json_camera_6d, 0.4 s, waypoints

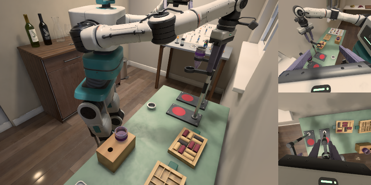R 335 -114 682, -4 82 57, -74 35 -57, 36. L 212 -420 811, -8 93 -37, -100 -10 -2, 128. Base. Camera 1390, 5 -82 -57
{"right": {"position": [0.335, -0.114, 0.682], "rotation": [0.670, 0.445, -0.594, -0.741, 0.353, -0.571], "gripper": 0.036}, "left": {"position": [0.212, -0.420, 0.811], "rotation": [0.050, -0.365, -0.930, -0.995, -0.096, -0.015], "gripper": 0.128}, "base": [0.000, 0.000, 0.000]}

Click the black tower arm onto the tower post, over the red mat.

{"right": {"position": [0.335, -0.114, 0.682], "rotation": [0.670, 0.444, -0.595, -0.741, 0.354, -0.570], "gripper": 0.000}, "left": {"position": [0.212, -0.420, 0.811], "rotation": [0.050, -0.366, -0.929, -0.995, -0.096, -0.015], "gripper": 0.128}, "base": [-0.001, 0.000, 0.000]}
